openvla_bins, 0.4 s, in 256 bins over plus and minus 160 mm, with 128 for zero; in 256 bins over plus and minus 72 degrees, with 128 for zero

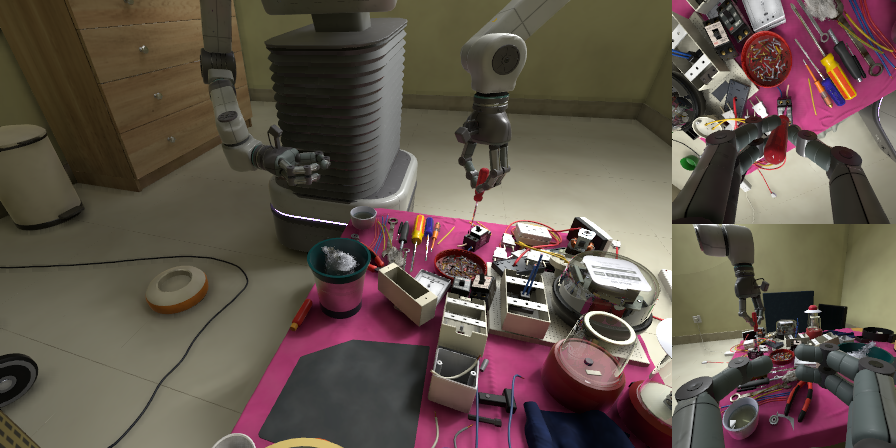R -28 -120 746, 88 24 -42, -48 49 -72, 21, tips 0 -20 129, 12 18 130, -12 19 130. L 298 -85 709, 9 86 49, -51 -39 77, 4, tips 0 10 144, 12 -11 145, -12 -11 146. Camera 750, -4 -84 -55

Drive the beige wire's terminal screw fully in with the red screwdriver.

128 128 128 128 128 128 44 128 128 128 128 128 128 128 128 128 129 129 127 131 181 162 0 128 127 127 128 129 128 128 129 127
